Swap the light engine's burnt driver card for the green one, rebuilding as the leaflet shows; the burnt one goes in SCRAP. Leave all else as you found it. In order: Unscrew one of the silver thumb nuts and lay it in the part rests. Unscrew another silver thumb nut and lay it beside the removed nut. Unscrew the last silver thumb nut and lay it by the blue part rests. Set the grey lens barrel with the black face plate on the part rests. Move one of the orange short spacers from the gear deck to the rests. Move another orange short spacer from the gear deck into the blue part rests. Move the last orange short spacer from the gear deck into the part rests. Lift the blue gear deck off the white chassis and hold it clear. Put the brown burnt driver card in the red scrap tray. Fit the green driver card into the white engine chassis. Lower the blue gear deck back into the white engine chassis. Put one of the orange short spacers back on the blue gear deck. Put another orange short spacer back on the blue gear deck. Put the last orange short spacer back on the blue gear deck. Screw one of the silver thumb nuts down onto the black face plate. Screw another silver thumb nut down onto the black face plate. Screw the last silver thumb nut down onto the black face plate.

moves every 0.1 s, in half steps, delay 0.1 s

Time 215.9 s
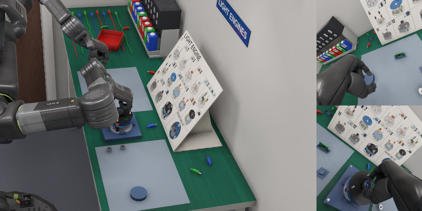C537 R488792620500600500597500526010t515528624i515562625m506544572r490540563l479539557e475725536 L461785683500600500418500442011t515472624i515434625m506457574r490460566l479461559e389722728

R498482499m500500497l500500498
R498474499m500500497r500500497l500500498
R499470496m500500497l500500498e492482500
R508468485500502500500m500500497r500501497l500501498e490478486
R522468467e490488463
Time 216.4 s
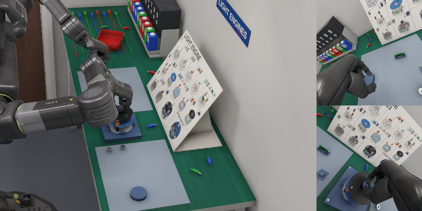C537 R488787620500600500597500526010t516528624i516562625m507544567r490540560l479540554e474723536 L461786683500600500418500442011t515472624i515434625m506457574r490460566l479461559e389722728

R542474443m500500497r500501498l500501498e489502437
R561492421500502500500e486514421
R574504407m500501498r500501498
R576516406500502500500
R574530407500502500500m500501499r499501499l500501499
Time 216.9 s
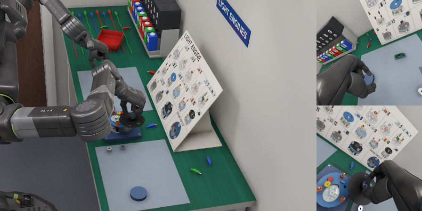C537 R501785603500600500597500524010t516528624i516562625m507545564r490542557l478541552e471724521 L461786683500600500418500442011t515472624i515434625m506457574r490460566l479461559e389723728

R571546412499504498500e482538434
R566556415e483538445
R564560418e482536451
R557560428500502500500
R543560445
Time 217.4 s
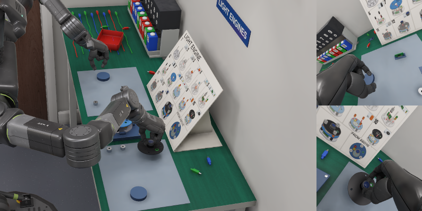C537 R519797582500600500597500522010t516528624i516562625m507545563r490542556l478542551e466734504 L461785683500600500418500442011t515472624i515434625m506457574r490460566l479461559e389722728

R526550466
R510536485
R501518498
R498508501
hold
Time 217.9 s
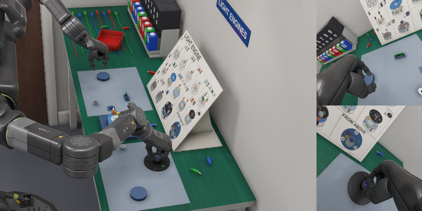C537 R524807576500600500598500522010t515528624i516562625m507545563r490542556l478542551e466740501 L461785683500600500418500442011t515472624i515434625m506457574r490460566l479461559e389722727

hold
Rt501508498i501493498r500501500
Rt500503499i500498499r500501500
Rt500499500i500501500r500499500
Rt500499500i500502500r500499500
Rt500498500i500502500
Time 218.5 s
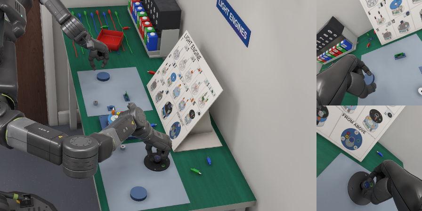C537 R524807576500600500598500522012t515527624i516563625m507545563r490543556l478542551e466740501 L461786683500600500418500442011t515472624i515434625m506457574r490460566l479461559e389722727

Rt500498500i500502500
Rt500496500i500504500
Rt500498500i500505500m500499504r500499502l500499501
R498496501m500499506r500499506l501498505
Ri499503500m500500506r500499506l500499504
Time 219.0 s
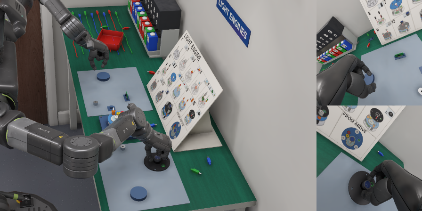C537 R524808576500600500598500522018t515523624i516567625m507545564r490542557l478541551e466740501 L461785683500600500418500442011t515472624i515434625m506457574r490460566l479461559e389722727

R498494501m500500506l500499503
R498478501m500499505r500500502l500500502
R494460502500502500500r500500502
R480446516500508500500r500500502l501500502
R460444534500514500500m500500501r500500502e506464521
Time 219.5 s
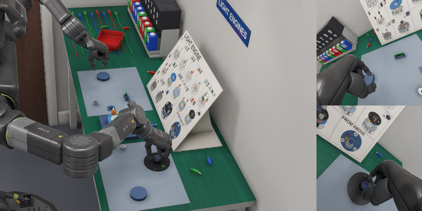C537 R523804576500600500598500521019t515523624i515570625m507543573r490541563l478540556e465739501 L461785683500600500418500442011t515472624i515434625m506457574r490460566l479461559e389722727

R440448554500518500500r500500502l500500502 L498498501
R428452563500520500500l500500502
R422458569500520500500
R422458569500520500500e522460573 Le498500501
R420462570500520500500l501499501e519454584
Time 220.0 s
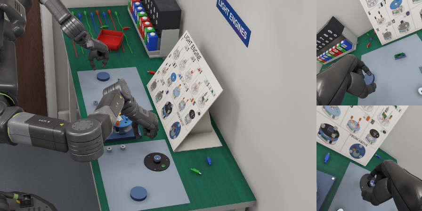C537 R509792589500600500600500507019t515523624i515570625m507543573r490541566l478540559e469731510 L461785683500600500418500442011t515472624i515434625m506457574r490460566l479461559e389722727

R420466570498522501500
R420476570498520501500
R423488567501518502500
R443508549501516502500
R466520528500512500500
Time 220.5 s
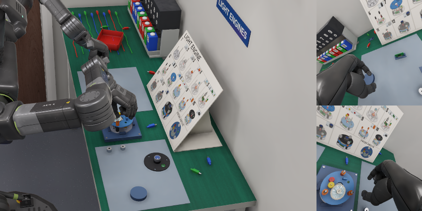C537 R490785607501600500599499489019t515523624i515570625m507543573r490540566l479539560e473722532 L461785683500600500418500442011t515472624i515434625m506457574r490460566l479461559e389722727

R486516510500508500500
hold
hold
hold
hold
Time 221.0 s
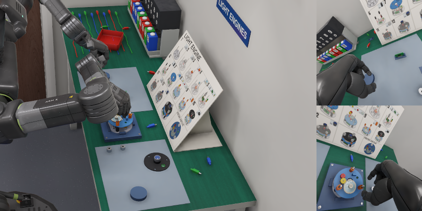C537 R486788610500600500599500483019t515523624i515570625m507543573r490540566l479539560e474722539 L461785683500600500418500442011t515472624i515434625m506457574r490460566l479461559e389722727

R499508498t500504500i500496500
R499518498502498501500
R498528499i500496500
R499532498t500500501i500499500e504512507
R499534498t500503499i500496499l500500499
R499528498t500501500i500498500m499500501
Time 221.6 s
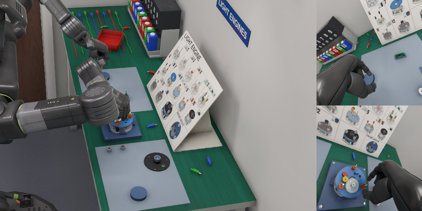C537 R486793611500600500599501484013t515527624i515567625m507543573r490540566l479539560e475725539 L461785683500600500418500442011t515472624i515434625m506457574r490460566l479461559e389722727

R497518497t500502500
Rt500505499i501496499m500500499r500500499l500501499
Rt500499500i500499500m500501500r500500501l500500501
Rt500503499i500496499m500500499r500500499l501500500
Rt499498501i499502501m500500501r500500501l500500501
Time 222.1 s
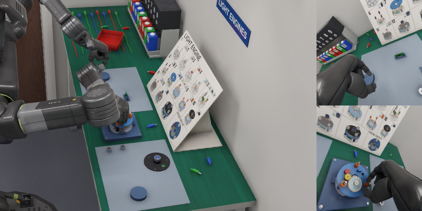C537 R485798611500600501599500484009t515530624i515563625m506544573r490540566l479539560e476727540 L461785683500600500418500442011t515472624i515434625m506457574r490460566l479461559e389722727

Rt500502500i500499500r500500499l500500499
Rt500502501i500498501r500500501l500500501
Rt500504500i500496500l501500500
Ri500496500
Rt500504500i501495500
R499498498t500504500i501496500
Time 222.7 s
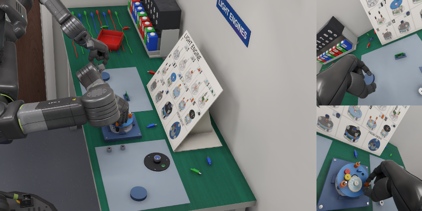C537 R485798611500600501599500484003t515533624i516560625m506543574r490540566l479539560e476727540 L461785683500600500418500442011t515472624i515434625m506457574r490460566l479461559e389722727

Rt500502500i500501500
Rt500503499i500496499r500500499l500500499
Rt501507497i501491497m500500497r500500497l500500498
Rl500500497
R499490498t501508498i502491497m500500497r500500497
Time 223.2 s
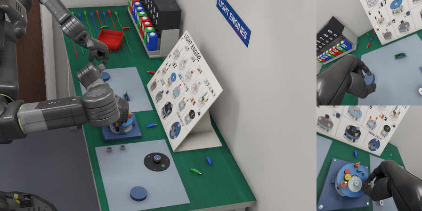C537 R486798611500600501599500484001t515535624i516558626m506543573r490540565l479539558e476727540 L461785683500600500418500442011t515472624i515434625m506457574r490460566l479461559e389722727

R499474498m500500497r500500497l501500497
R499460498m500500497r500500497
R498452499m500500497r500500497l501501498
R496454487500504500500m500500497r500500497l500500498
R495458466500510500500
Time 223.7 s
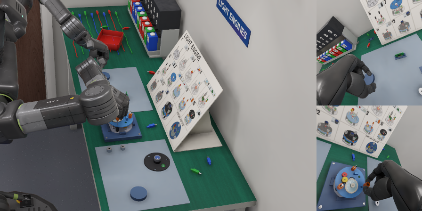C537 R486790611500600501599500484001t515535624i517557625m506544568r490540560l479540554e475724539 L461785683500600500418500442011t515472624i515434625m506457574r490460566l479461559e389722727

R493478438500518500500m500500497r500501497l500500498e487482454
R493502415500522500500
R490530405500524500500m500500497l500501499
R491554409500524500500
R492564417500524500500m500501498r499501499l500501499
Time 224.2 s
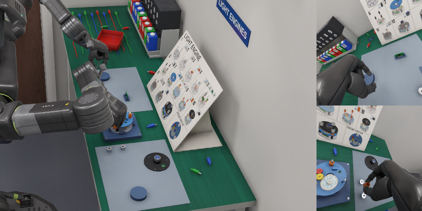C537 R484790593500600501595500468001t515535624i517557625m507544564r490541557l479540552e472722527 L461785683500600500418500442011t515472624i515434625m506457574r490460566l479461559e389722727

R492566419498524501500
R490564428498522501500e497536459
R494558448500518500500r500502499l500501499e499528473
R496546470500512500500
R497530488
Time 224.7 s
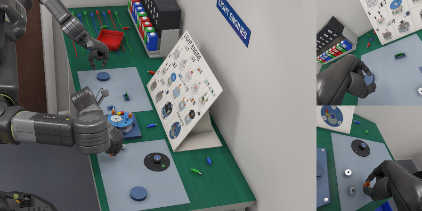C537 R483806577500600501587501451001t515535624i517557625m507545563r490543556l478541551e471732516 L461785683500600500418500442011t515472624i515434625m506457574r490460566l479461559e389722727

R499516498500502500500
hold
hold
Rt502509497
hold
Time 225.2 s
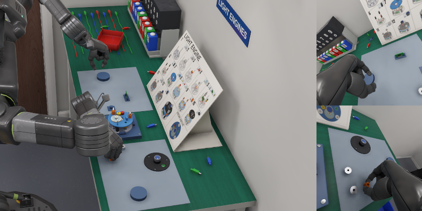C537 R483809576500600501586501450001t515535624i517557625m507545563r490543556l478542550e472734516 L461785683500600500418500442011t515472624i515434625m506457574r490460566l479461559e389722727

hold
hold
Rt501504499i500496499
Rt499500500i500499500
Rt500499500i500501500
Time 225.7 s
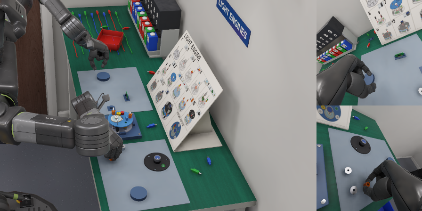C537 R483809576500600501586501450002t516535624i516558626m507545563r490543556l478542550e472734516 L461785683500600500418500442011t515472624i515434625m506457574r490460566l479461559e389722727

R498500499t500498500i500502500
Rt500498500i500502500
Rt500497500i500503500
Rt500496500i499506500m500499504r500498504l500499503
Rt500497500i499507500
Ri498506500m500499508r500498507l501498506
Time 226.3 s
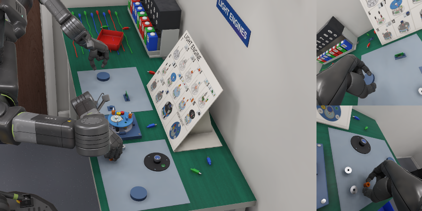C537 R482810576500600501586501450008t515530624i516561625m507544564r490543556l478541551e472734516 L461785683500600500418500442011t515472624i515434625m506457574r490460566l479461559e389722727

Ri498504500r500500504l501499503
R500490500m500501504r500500504
R499474498m500500502r500500502l500500502
R503454510500506500500i500498500m500500502r500500502
R508438529500514500500r500500502
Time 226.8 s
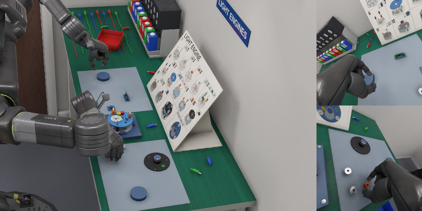C537 R483808576500600501587501450012t515529624i515568625m507544571r490541564l479540556e472733515 L461785683500600500418500442011t515472624i515434625m506457574r490460566l479461559e389722727

R515430556500524500500i501497500m499500502l500500502e510454568
R519430576500528500500i500498500r500499501e507438592
R522434587500530500500e497426611
R525440589500528500500e489432611
R528454592500528500500e483442617
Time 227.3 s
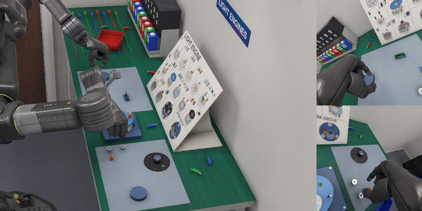C537 R487792590500600501575501434011t515529624i515565626m506543574r490540566l478540559e473721532 L461785683500600500418500442011t515472624i515434625m506457574r490460566l479461559e389722727

R529468598500530500500e486470622
R530484602500530500500e493504624
R530494600500528500500e493524618
R525504584502526499500
R517516553501520498500
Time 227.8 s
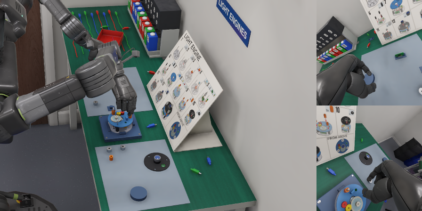C537 R494785615499600500556500417011t515529624i515565626m506543574r490540566l478540559e470716562 L461786683500600500418500442011t515472624i515434625m506457574r490460566l479461559e389722727

R507518525501514498500e503532534
R502510506e506522513
hold
hold
hold
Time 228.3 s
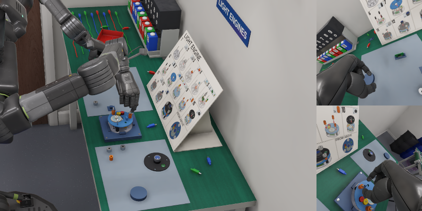C537 R496788623500600500547500412011t515529624i515565626m506543574r490540566l478540559e470721571 L461785683500600500418500442011t515472624i515434625m506457574r490460566l479461559e389722727

R499508498
R501516496
R501526496
R499532496500500500500
R498532499
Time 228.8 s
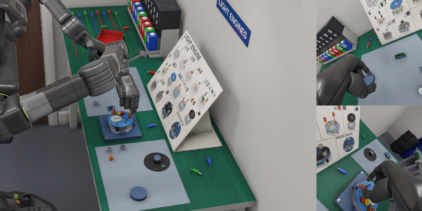C537 R497791623500600500547500412011t515529624i515565626m506543574r490540566l478540559e470723571 L461785683500600500418500442011t515472624i515434625m506457574r490460566l479461559e389722727

R498528499e508526506
R499516498e506518498
Re503510497
hold
hold
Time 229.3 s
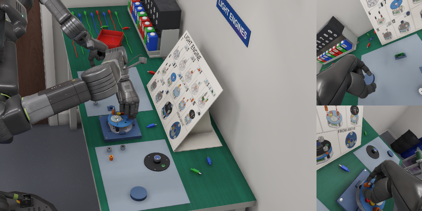C537 R497798623500600500548500412011t515529624i515565626m506543574r490540566l478540559e472727571 L461785683500600500418500442011t515472624i515434625m506457574r490460566l479461559e389722727

hold
Rt500504500i501494500
hold
Rt500504500i501494500
Rt500504500i501494500
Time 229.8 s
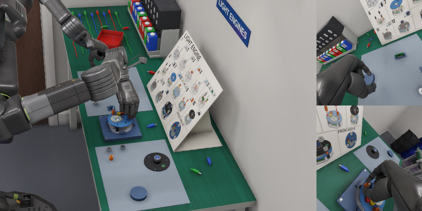C537 R497798623500600500548500412005t515532624i516560626m506543574r490540566l478540559e472727571 L461785683500600500418500442011t515472624i515434625m506457574r490460566l479461559e389722727

Rt500504500i500494500
Rt500502500i500499499
Rt500504499i500495498
Rt501508497i502490496m501500497r500500497l501500498
R498490499
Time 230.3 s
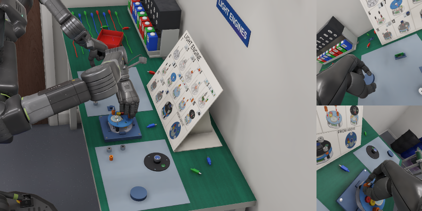C537 R497797623500600500548500412002t515534625i516557626m506543574r490540566l478540559e472727571 L461785683500600500418500442011t515472624i515434625m506457574r490460566l479461559e389722727

R498474499t501509497i502490497m500500497r500500497l501501497
R499460498m500500497r500500497
R499454496t500508498m500500497l500500498
R496456487500494500500m500500497r500500497l500500498
R496460470500482500500
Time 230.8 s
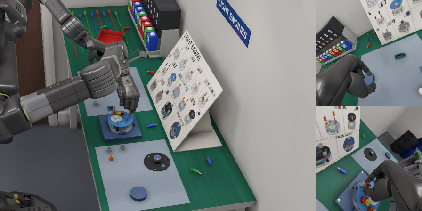C537 R497790623500600500548500412001t515534624i517556626m506543569r490540561l479540555e471724570 L461785683500600500418500442011t515472624i515434625m506457574r490460566l479461559e389722727

R497472443500472500500i501491497m500500497r500501497l500501498
R497482416500466500500
R495500400500464500500e506480388
R495514398501462502500t502509497m500501497r500501498l500501498e500486382
R494530404501460502500
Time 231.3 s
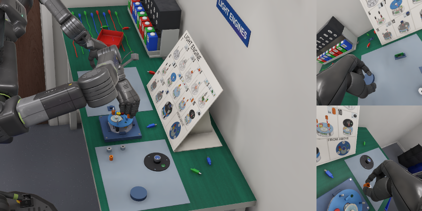C537 R496786605500600500569500427001t515534624i516556626m506544565r490541558l478541553e472718551 L461785683500600500418500442011t515472624i515434625m506457574r490460566l479461559e389722727

R494548412500460500500
R496560418500462500500t501509498m500501499r499501499
R497568420500462500500
R495566431500464500500e488530418
R496560449500470500500e490530443
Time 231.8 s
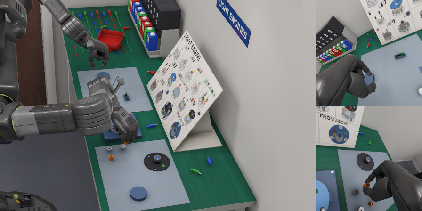C537 R495800584499600500589501455002t516534624i516556626m506545563r490542556l478542551e471722524 L461785683500600500418500442011t515472624i515434625m506457574r490460566l479461559e389722727

R497544474500480500500e496522472
R499532488e503522487
R499518496e504510501
Re503506503
R498498501499500498500
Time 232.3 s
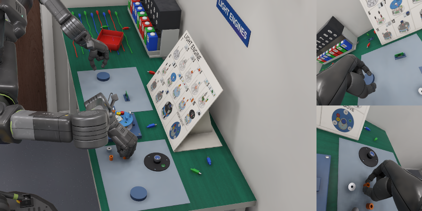C537 R495809579499600500594501466002t516534624i516556626m506545563r490542556l478542551e470728516 L461786683500600500418500442011t515472624i515434625m506457574r490460566l479461559e389722727

hold
hold
Rt501507498i501493498r500501500
Rt500502499i500498499r500501500
Rt500499500i500501500r500499500
Rt500499500i500501500r500499500
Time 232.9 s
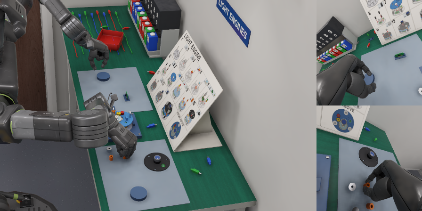C537 R495809579500600500594500466004t515533624i516557626m506545563r490543556l478542551e471728516 L461785683500600500418500442011t515472624i515434625m506457574r490460566l479461559e389722727

Rt500498500i500502500
Rt500498500i500502500
Rt500495500i499507500m500500502r500500501l500499501
Rt500496500m500501504r500498503l500500503
Rt500499500m500499505r500499506l500499504
Rm500498507l501498506
R499496498t500501500m500498506r500500503l501498503
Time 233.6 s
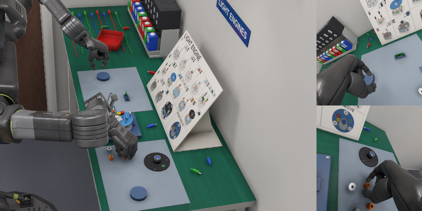C537 R495809579500600500594500466012t515528624i515565626m507546566r490540559l478542554e471728516 L461785683500600500418500442011t515472624i515434625m506457574r490460566l479461559e389722727

R499482498m500501503r500500502l500500502
R498466501500498500500m500500502r500500502l500500502
R494454510500486500500m500500502r500500502
R493450519500474500500m500499503r500500502
R489448534500466500500r500500502
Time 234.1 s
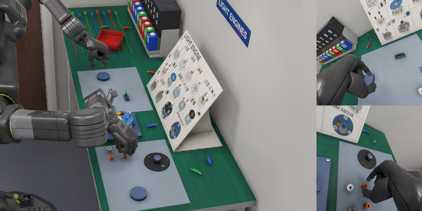C537 R495804580500600500595500469011t515529624i515565626m507544572r490540564l478540559e469725515 L461785683500600500418500442011t515472624i515434625m506457574r490460566l479461559e389722727

R484448546500464500500l501499501e491470505
R481450553500462500500e493472512
R482450555500460500500e493474512
R482454555500462500500e495476512
R482458555502462499500
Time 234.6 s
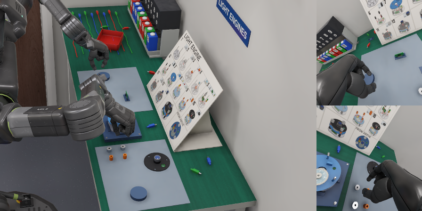C537 R491792591500600499600500500011t515529624i515565626m507543574r490540566l479539560e467719516 L461786683500600500418500442011t515472624i515434625m506457574r490460566l479461559e389722727

R481468559502462499500
R478482564500462500500
R477492568500462500500
R478496570502460501500e511498539
R477498568502460501500
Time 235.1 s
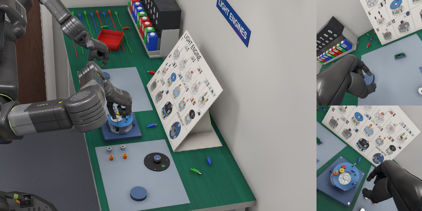C537 R486785607500600499595500532011t515529624i515565626m507543574r490540566l479539560e468716522 L461785683500600500418500442011t515472624i515434625m506457574r490460566l479461559e389722727

R477496567502462499500
R476500565500462500500
R481504557500464500500
R486512539502470499500
R493516519502480499500
